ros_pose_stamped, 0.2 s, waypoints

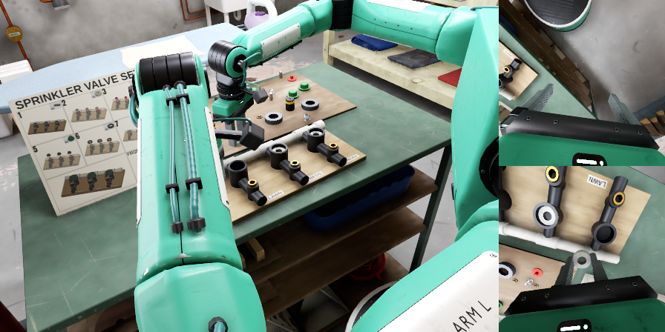R 620 -96 114, 1 0 -100, 17 98 0, 33. L 500 286 240, 0 0 -100, 0 100 0, 110. Base. Camera 255 620 629, 34 -72 -61, -93 -37 -8
right_pose: {position: {x: 0.6198, y: -0.0956, z: 0.1143}, orientation: {x: 0.087, y: 0.996, z: 0.001, w: 0.005}}
right_gripper: {position: 0.0327}
left_pose: {position: {x: 0.5003, y: 0.2864, z: 0.2400}, orientation: {x: 0.000, y: -1.000, z: 0.000, w: 0.001}}
left_gripper: {position: 0.1100}
base: {forward: 0.0000, left: 0.0000, turn_left: 0.000}

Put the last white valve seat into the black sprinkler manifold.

right_pose: {position: {x: 0.6044, y: -0.0532, z: 0.1101}, orientation: {x: 0.087, y: 0.996, z: 0.003, w: 0.004}}
right_gripper: {position: 0.0268}
left_pose: {position: {x: 0.5003, y: 0.2866, z: 0.2398}, orientation: {x: 0.000, y: -1.000, z: 0.000, w: 0.001}}
